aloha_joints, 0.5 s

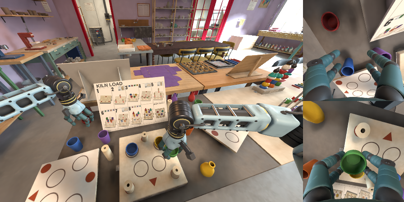R joints 95 33 -94 122 -88 87 147, 351 -58 110, 1 -1 -100, -54 84 -1, 37, tips 19 -26 130, 19 27 131, -19 25 130, -19 -27 131. L joints 108 76 -107 99 -85 90 -69, 453 407 124, -1 -1 -100, -2 -100 1, 61, tips 19 39 131, 19 -39 131, -19 -39 131, -19 39 131. Torso joints 620. Base. Camera 138 9 551, 77 7 -63, 9 -100 0
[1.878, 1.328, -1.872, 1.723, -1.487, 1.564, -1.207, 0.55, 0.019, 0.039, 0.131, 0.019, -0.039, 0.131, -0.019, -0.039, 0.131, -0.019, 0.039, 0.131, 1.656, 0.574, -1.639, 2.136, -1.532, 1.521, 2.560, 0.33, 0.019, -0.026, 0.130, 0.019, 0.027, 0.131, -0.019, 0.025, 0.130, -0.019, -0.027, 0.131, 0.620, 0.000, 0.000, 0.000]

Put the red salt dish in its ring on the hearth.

[1.690, 1.018, -1.881, 1.054, -1.412, 1.425, -1.567, 0.55, 0.019, 0.039, 0.131, 0.019, -0.040, 0.131, -0.019, -0.039, 0.131, -0.019, 0.040, 0.131, 1.604, 0.390, -1.674, 2.117, -1.595, 1.478, 2.612, 0.20, 0.018, -0.014, 0.127, 0.019, 0.005, 0.124, -0.019, 0.006, 0.125, -0.019, -0.006, 0.124, 0.621, 0.000, 0.000, 0.000]
